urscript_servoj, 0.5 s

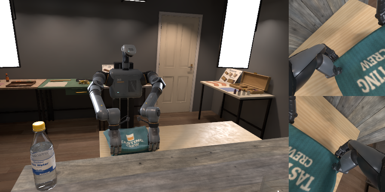R joints 86 30 -107 29 -62 59 -168, 722 -144 88, -37 0 -93, 93 0 -37, 16, tips 17 30 124, 25 63 125, 6 63 125, -14 63 121. L joints 92 20 -109 45 109 -56 41, 717 64 85, -38 -1 -92, -92 0 38, 17, tips 17 -30 123, 25 -63 124, 6 -64 124, -14 -63 121. Torso joints 646. Base. Camera 1736 -238 729, -93 23 -28, 23 97 3
servoj([1.5017, 0.5205, -1.8748, 0.5045, -1.0798, 1.0238, -2.9258]) # right
rq_move(211) # right
set_thumb([0.017, 0.030, 0.124]) # right
set_index([0.025, 0.063, 0.125]) # right
set_middle([0.006, 0.063, 0.125]) # right
set_ring([-0.014, 0.063, 0.121]) # right
servoj([1.6131, 0.3571, -1.8966, 0.7933, 1.9078, -0.9825, 0.7170]) # left
rq_move(209) # left
set_thumb([0.017, -0.030, 0.123]) # left
set_index([0.025, -0.063, 0.124]) # left
set_middle([0.006, -0.064, 0.124]) # left
set_ring([-0.014, -0.063, 0.121]) # left
set_torso([0.646])
set_base([0.000, 0.000, 0.0000])

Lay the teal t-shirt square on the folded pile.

servoj([1.5033, 0.5246, -1.8744, 0.5102, -1.0825, 1.0155, -2.9230]) # right
rq_move(176) # right
set_thumb([0.017, 0.023, 0.124]) # right
set_index([0.025, 0.071, 0.125]) # right
set_middle([0.006, 0.071, 0.125]) # right
set_ring([-0.014, 0.071, 0.121]) # right
servoj([1.6188, 0.3660, -1.9035, 0.8142, 1.9005, -0.9706, 0.7319]) # left
rq_move(173) # left
set_thumb([0.017, -0.023, 0.123]) # left
set_index([0.025, -0.070, 0.124]) # left
set_middle([0.006, -0.070, 0.124]) # left
set_ring([-0.014, -0.071, 0.121]) # left
set_base([0.000, 0.000, -0.0002])
